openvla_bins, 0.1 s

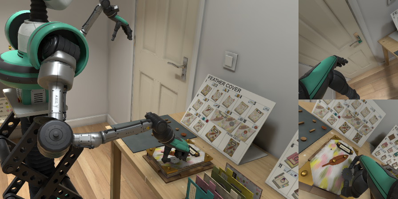R 99 241 1044, -8 91 41, 91 -10 40, 23, tips 17 20 107, 17 72 108, 7 45 63, -10 43 56, -22 42 51. L -158 -353 1550, -7 92 38, -81 17 -56, 96, tips 15 12 123, 21 -106 124, 4 -106 125, -13 -107 122, -28 -104 102. Base. Camera 651, 7 -92 -38

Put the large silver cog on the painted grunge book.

128 130 129 128 128 128 21 128 128 128 128 128 128 128 128 128 128 128 128 128 128 128 128 128 128 128 128 128 255 128 128 128 128 128 128 128 128 128 128 128 128 128 128 128 128 128 128
